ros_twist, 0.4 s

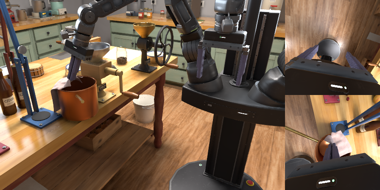R 466 -594 1055, 23 -26 -94, 2 -96 27, 3. L 391 -16 1145, 0 0 -100, 0 -100 0, 110. Camera 1106 127 1427, -77 -45 -45, -51 86 0

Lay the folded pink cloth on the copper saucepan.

right_twist: {linear: {x: -0.002, y: 0.097, z: -0.017}, angular: {x: 0.14, y: -0.16, z: 0.04}}
right_gripper: {position: 0.000}
left_twist: {linear: {x: 0.000, y: 0.000, z: 0.000}, angular: {x: 0.00, y: 0.00, z: 0.00}}
left_gripper: {position: 0.110}
